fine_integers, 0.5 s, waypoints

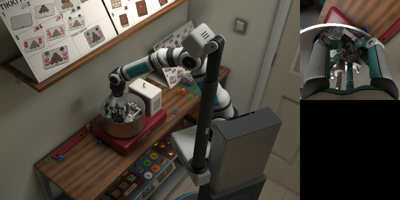R 399 415 1021, -6 10 -99, 97 22 -4, 56, tips 0 -37 146, 32 -11 146, 23 31 146, -19 26 146, -31 -10 146. Base. Camera -821 722 2286, 68 -28 -68, -37 -93 0
39905,41481,102078,-18889,-23643,-640,5596,0,-3654,14608,3221,-1055,14617,2281,3109,14641,-1942,2648,14560,-3130,-958,14564,0,0,0

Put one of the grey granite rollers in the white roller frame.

40099,41622,102276,-19376,-23335,-673,4107,50,-1799,13857,1206,-243,13700,717,577,13199,-354,2253,13979,-1633,-1757,14005,-6,-12,2
